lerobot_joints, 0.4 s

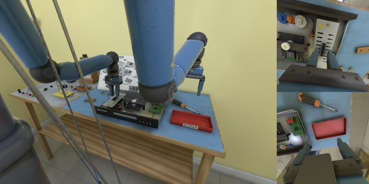R joints 18 7 109 0 -115 -18, 444 -331 180, 0 0 -100, 0 -100 0, 94. L joints -20 6 91 0 -97 20, 453 83 81, 0 0 -100, -1 100 0, 30. Torso joints 793. Base. Camera -161 -307 436, 85 32 -43, 36 -93 1
{"right_j1.pos": 17.6, "right_j2.pos": 6.6, "right_j3.pos": 108.7, "right_j4.pos": 0.0, "right_j5.pos": -115.2, "right_j6.pos": -17.6, "right_grip.pos": 100, "left_j1.pos": -19.6, "left_j2.pos": 6.2, "left_j3.pos": 91.1, "left_j4.pos": -0.2, "left_j5.pos": -97.2, "left_j6.pos": 20.1, "left_grip.pos": 32, "t1.pos": 793.4, "forward.pos": 0.0, "left.pos": 0.0, "turn_left.pos": 0.0}

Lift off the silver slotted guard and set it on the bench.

{"right_j1.pos": 17.6, "right_j2.pos": 6.6, "right_j3.pos": 108.7, "right_j4.pos": 0.0, "right_j5.pos": -115.2, "right_j6.pos": -17.6, "right_grip.pos": 100, "left_j1.pos": -19.7, "left_j2.pos": 6.2, "left_j3.pos": 89.7, "left_j4.pos": -0.2, "left_j5.pos": -95.8, "left_j6.pos": 20.1, "left_grip.pos": 27, "t1.pos": 793.4, "forward.pos": -0.1, "left.pos": 0.0, "turn_left.pos": 0.0}
